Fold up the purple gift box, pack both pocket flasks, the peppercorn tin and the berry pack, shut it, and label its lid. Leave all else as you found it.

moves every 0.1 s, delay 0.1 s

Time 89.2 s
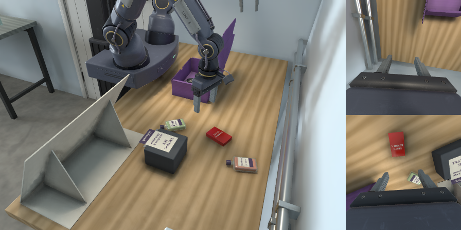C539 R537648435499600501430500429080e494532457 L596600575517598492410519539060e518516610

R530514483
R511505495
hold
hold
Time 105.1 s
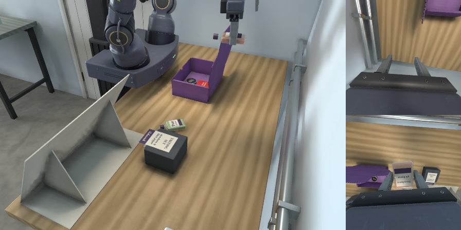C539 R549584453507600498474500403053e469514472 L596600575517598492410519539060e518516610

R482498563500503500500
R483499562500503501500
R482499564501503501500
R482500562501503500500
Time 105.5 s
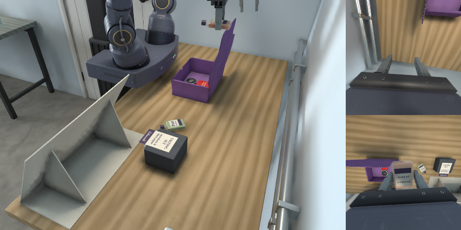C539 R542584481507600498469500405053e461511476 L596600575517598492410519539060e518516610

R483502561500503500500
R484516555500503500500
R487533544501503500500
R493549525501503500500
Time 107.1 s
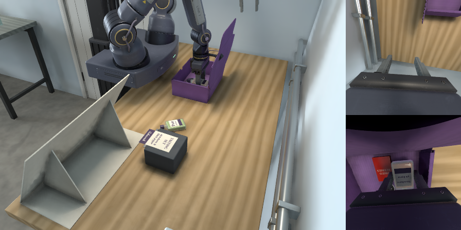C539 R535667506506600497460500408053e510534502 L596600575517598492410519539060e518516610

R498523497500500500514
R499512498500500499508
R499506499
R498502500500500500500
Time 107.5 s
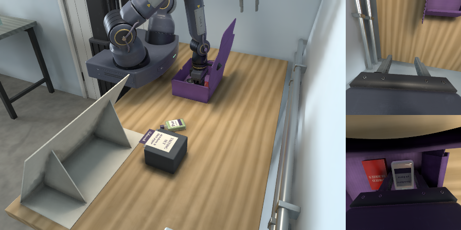C539 R534675505507600497460500408059e515539504 L596600575517598492410519539060e518516610

hold
hold
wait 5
R499500498
hold
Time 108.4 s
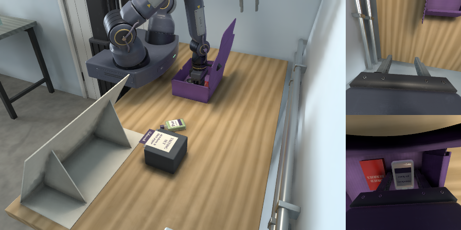C539 R534675505507600497460500408061e515540504 L596600575517598492410519539060e518516610

hold
hold
R499485500
R499469501
R499460501
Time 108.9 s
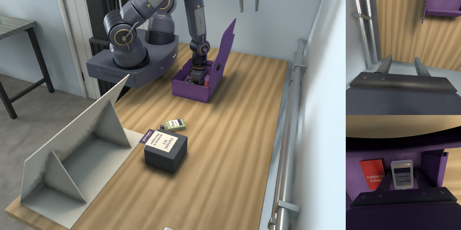C539 R535668505507600497460500408061e510534502 L596600575517598492410519539060e518516610

R499456501
R500447501500498500500
R499440500500496501500
R498438500500493501500
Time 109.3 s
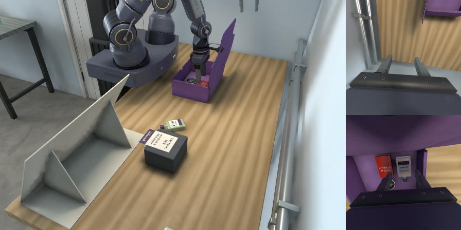C539 R535649506507600497462500408061e493520494 L596600575517598492410519539060e518516610

R499436500500490501500
R499436500500488502500
R499435499500488502519
R499436500500488502500
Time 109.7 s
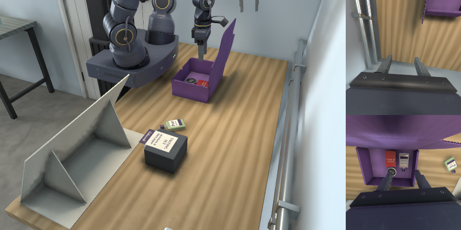C539 R534621506505600499476500403061e473512484 L596600575517598492410519539060e518516610

R498436499500488502500
R498438494500488502500
R498441485500488501500
R497457466500488501500
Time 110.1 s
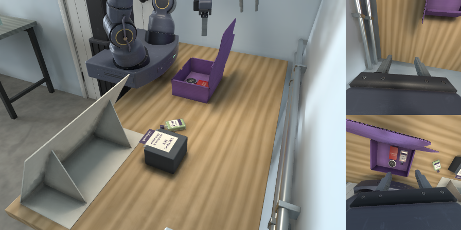C539 R534590503504600500496500400080e460511478 L596600575517598492410519539060e518516610

R495476450499488502500
R495495440499488502500
R495511439500489502500
R495525444500489501500
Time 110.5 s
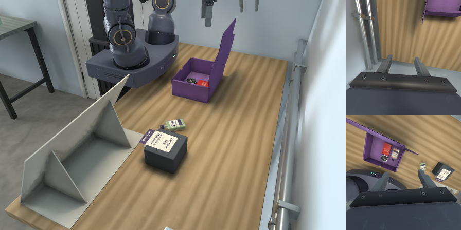C539 R532586482502600500512500401080e455512472 L596600575517598492410519539060e518516610

R495536449500490501500
R495543455
R496544460499498500500
R497527476
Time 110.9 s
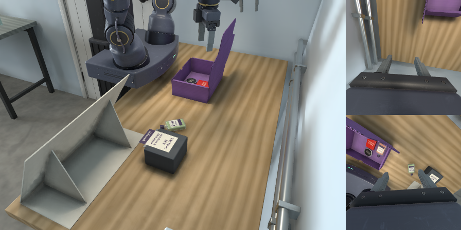C539 R530602460500600501523501403080e460513469 L596600575517598492410519539060e518516610

hold
R499499500
hold
hold
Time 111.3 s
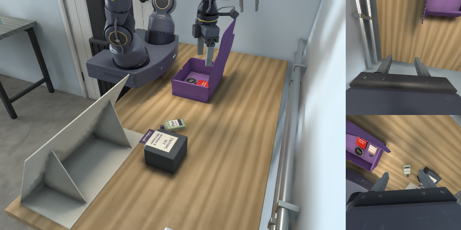C539 R530607456500600500523500403080e460513468 L596600575517598492410519539060e518516610

hold
hold
R500500501
hold
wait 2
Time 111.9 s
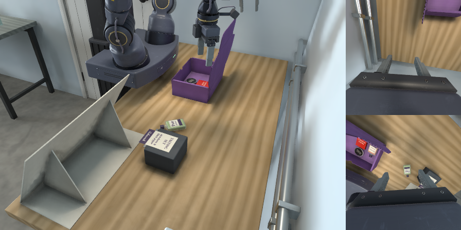C539 R530607457500600500523500403080e461513468 L596600575517598492410519539060e518516610

B497501500
B487503500
B474505500
B462507501
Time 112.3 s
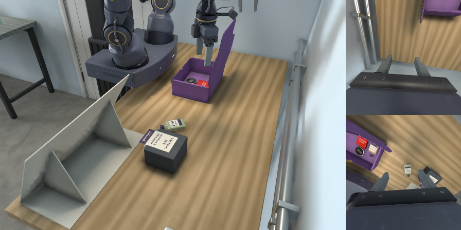C539 R526607460500600500523500403080e455513472 L592601578517598493410518539060e513516614

B453509501
B446511501
B442512501
B442512501
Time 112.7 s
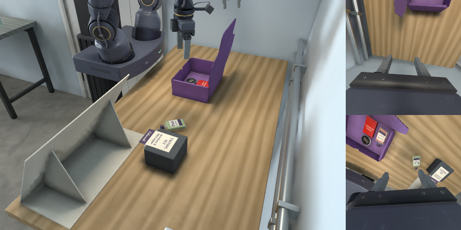C539 R506607474500600500524500403080e437513485 L572600593517598492410519539060e494516627

B445511501
B452509501
B463507501
B475505501
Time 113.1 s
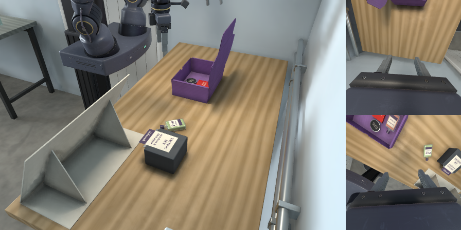C539 R487607487500600500524500403080e420513498 L552600606517598492410519539060e476516640

R500500499 B489502500
hold
hold
hold
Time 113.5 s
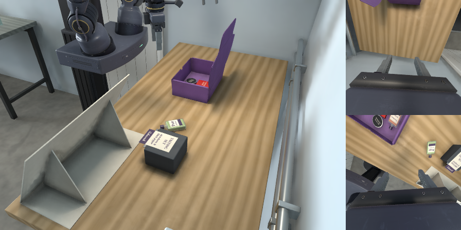C539 R487607488500600500524500403080e417513499 L552600607517598492410519539060e474516641

hold
hold
R499502500 L499502500
R499508500e501508500 L499507500e501508500
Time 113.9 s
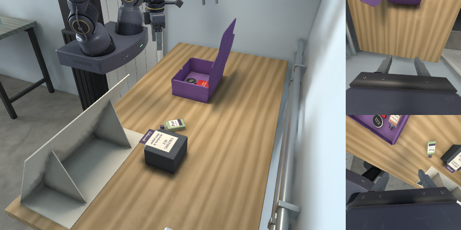C539 R486607488500600500524500403080e417513499 L552601607517598492410519539060e474516641

R499514500e500516500 L499514500e500516500
R499519500e500521500 L498520500e500521500
R499523500e502521500 L499523500e501521500
R499526500e503522500 L499525501e502522500
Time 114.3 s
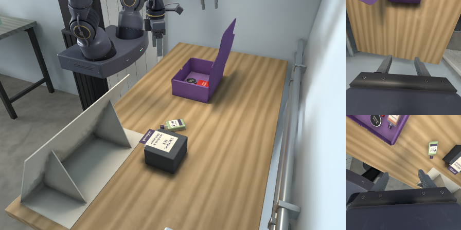C539 R486616488500600500524500403080e418521499 L552609607517598492410519539060e474524641

R499522500e501521500 L499522500e501521500
R499518500e500520500 L499519500e500520500
R499519501e500520500 L499519500e500520500
R499520501e500521500 L499519500e500520500
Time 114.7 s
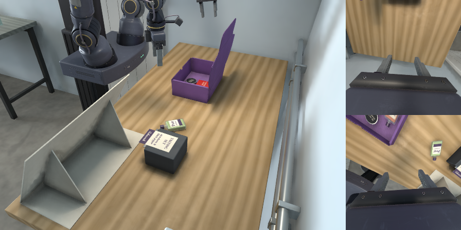C539 R487626488500600500524500403080e418531499 L552619607517598492410519539060e474534641

R499520500e501520500 L499520500e501520500
R499519500e501520500 L499519500e501520500
R499519500e500520500 L499518500e500520500
R499519500e500520500 L499519500e500520500
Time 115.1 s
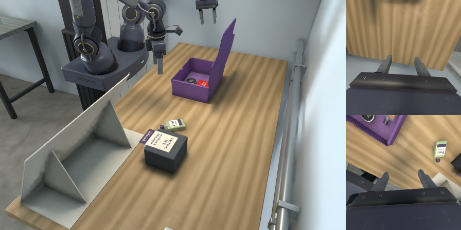C539 R487635488500600500524500403080e418540499 L552628607517598492410519539060e474543641

R499518500e500520500 L499519500e500520500
R499518500e500520500 L499518500e500520500
R499515500e498520500 L499514500e499519500
R499509500e498515500 L499508500e498515500
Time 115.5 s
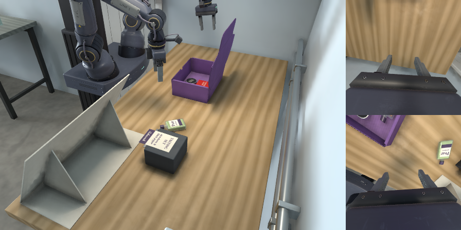C539 R487643488500600500524500403080e417548499 L552636607517598492410519539060e474551641

hold
hold
hold
hold
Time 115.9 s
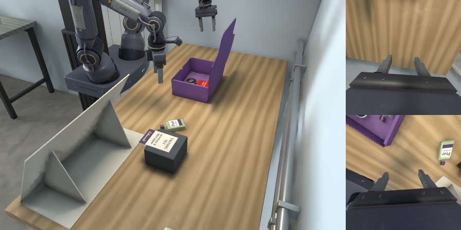C539 R487643488500600500524500403080e417550499 L552637607517598492410519539060e474553641

hold
R508504480
R517509460
R521511451
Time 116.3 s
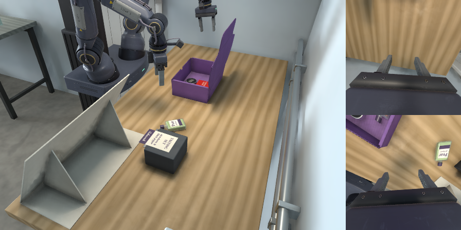C539 R490645479500600500524500403080e423552497 L552637607517598492410519539060e474553641

R520510453 L499500500
R520510452
R521510452
R521510453
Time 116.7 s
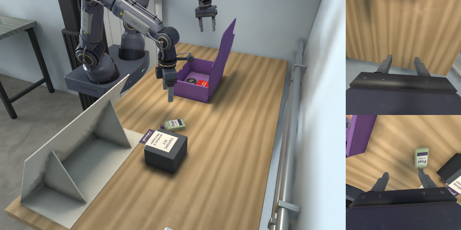C539 R500650458500600500524501403080e436559490 L552637607517598492410519539060e474553641

R519509456
R511505473
hold
hold
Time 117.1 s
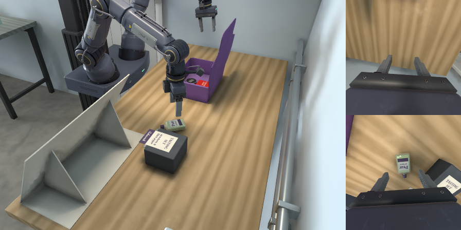C539 R505653445500600500524500403080e443565485 L552637607517598492410519539060e474553641

hold
R500521500500501500500
R500541500
R499545500
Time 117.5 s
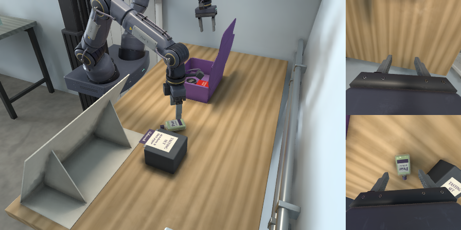C539 R505664445500600500523500403080e446568484 L552637607517598492410519539060e474553641

R499537501
R499528501
R499518501500500500467
R499509500
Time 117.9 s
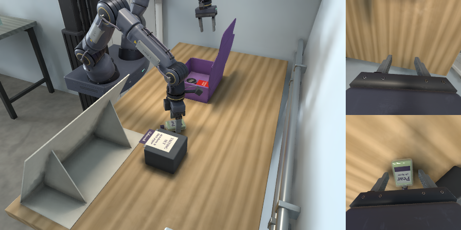C539 R505676446499600501523501403080e450573481 L552637607517598492410519539060e474553641

R499503500
hold
hold
hold
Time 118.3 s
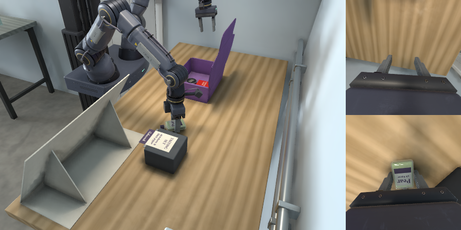C539 R505676446500600500523501403054e450573481 L552637607517598492410519539060e474553641

R499486500
R499470500499500499492
R500452501499501499500
R498442505500503500500
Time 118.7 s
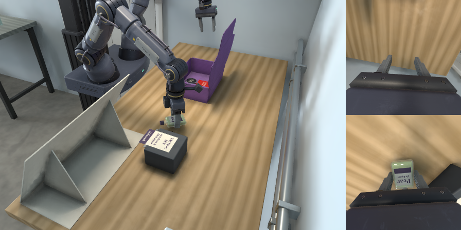C539 R505664446501600500523499403053e446568483 L552637607517598492410519539060e474553641

R494447519500507501500
R492460536500510500500
R500477549500512500500
R510489558501512500500
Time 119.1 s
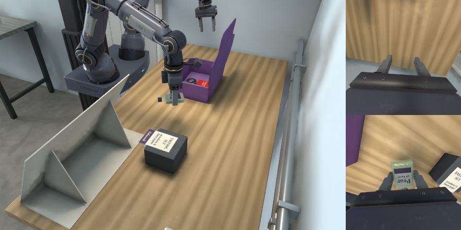C539 R504646460501600499508499400053e438559492 L551637607517598492410519539060e474553641

R521496558501511501500
R529497555500512500500e520500524
R532497555500512500500e524503526
R532496555500512500500e524505525
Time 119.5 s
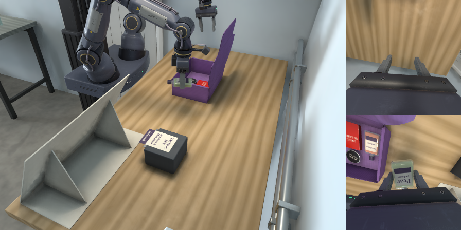C539 R516645485500600500490500400053e445558503 L552637607517598492410519539060e474553641

R532496553500512500500e524508525
R533497555501512499500e526510528
R532497555501512499500
R531496554500511500500
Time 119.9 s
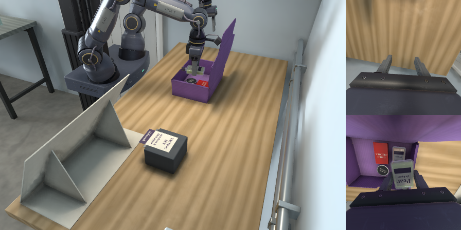C539 R531644509500600500472500404053e456562515 L552637607517598492410519539060e474553641

R532497554500510500500
R531500552500509499500
R527512547501506499500
R522525538
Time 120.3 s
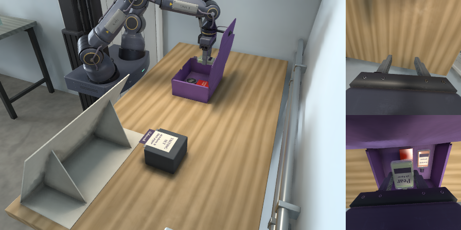C539 R546647534499600500459500409053e468572527 L552637607517598492410519539060e474553641

R512536520
R503542506
R499543500
R499540500
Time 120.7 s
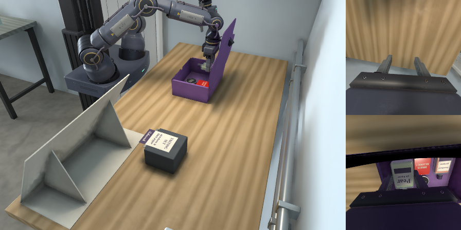C539 R548663537500600500459500409053e474579530 L552637607517598492410519539060e474553641

R499533501
R499523501500500500514
R499513500500500500508
R499505499
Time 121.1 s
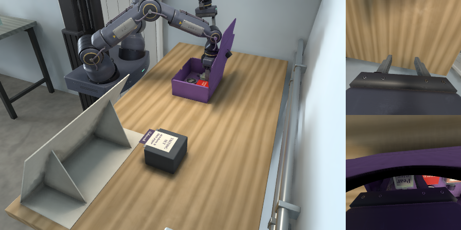C539 R548675538500600500460500409054e477584531 L552637607517598492410519539060e474553641

R499501499
hold
hold
hold
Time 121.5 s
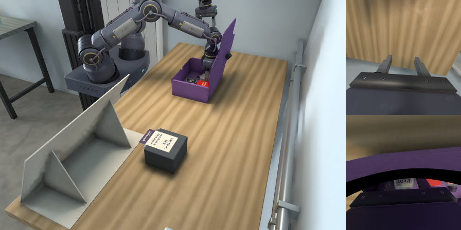C539 R548675538500600500460500409061e477584531 L552637607517598492410519539060e474553641

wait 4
R498499499
hold
hold
hold
R499485499
R498469499
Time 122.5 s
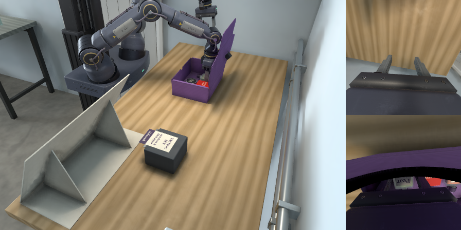C539 R548673537500600500460500409061e477583531 L552637607517598492410519539060e474553641

R498459498
R497456497499499500500
R495451494499493499500
R492451488499485499500
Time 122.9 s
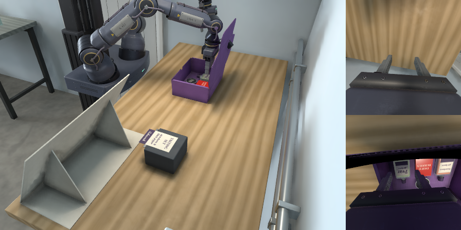C539 R548656537500600499462500408061e471575529 L552637607517598492410519539060e474553641

R483462473497475499500
R474478459496468499503
R470488452496464499500
R469492451496463499500
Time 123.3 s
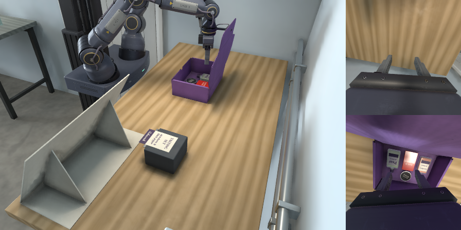C539 R539642523503600496501496400063e459564519 L552637607517598492410519539060e474553641

R469494452495463498496
R469494451495462498500
R470494453496464499500
R470494452496464499500
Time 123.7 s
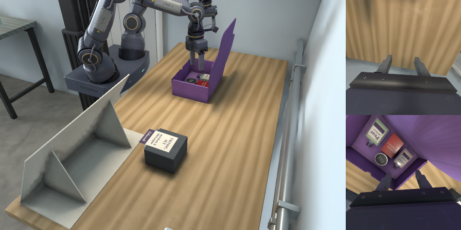C539 R524640499510599492560488421060e444557505 L552637607517598492410519539060e474553641

R469493451496463498500
R469493452496465498500
R469494452497477499500
R471494455498490500500
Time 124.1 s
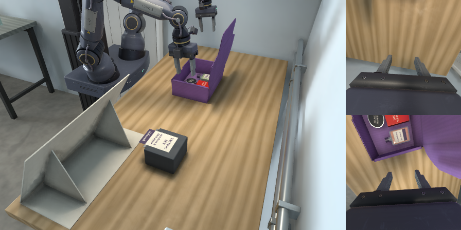C539 R512637480516599493588483456060e428554495 L552637607517598492410519539060e474553641

R482496474
R493498491
hold
R499500500500500500500
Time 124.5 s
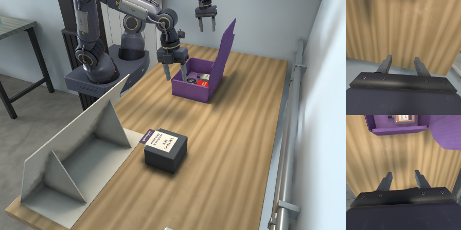C539 R506636471516598493590483460060e425554493 L552637607517598492410519539060e474553641

hold
hold
R500499501
hold
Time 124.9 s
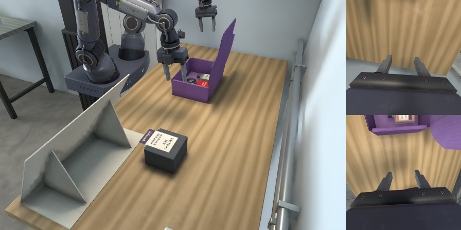C539 R506636471516598493590483460060e424554493 L552637607517598492410519539060e474553641

hold
Le499498494
hold
Le498497491
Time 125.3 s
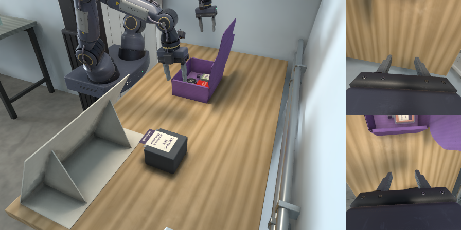C539 R506636471516598493590483460060e425554493 L552637607517598492410519539060e473552640

Le498496489
Le498497489
Le499497490
Le499497490
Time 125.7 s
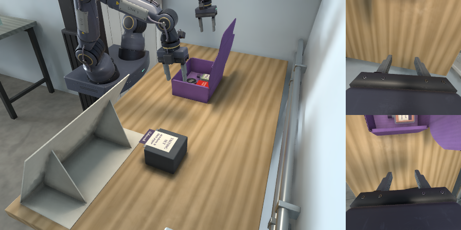C539 R506636471516598493590483460060e425554493 L552637607517598492410519539060e472551635

Le499497489
Le499498488
Le499498488
Le498498487
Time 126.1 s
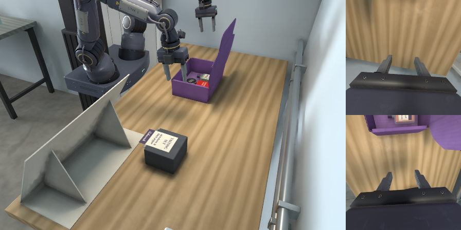C539 R506636471516598493590483460060e425554493 L552637607517598492410519539060e471550631

Le499498487
hold
hold
hold
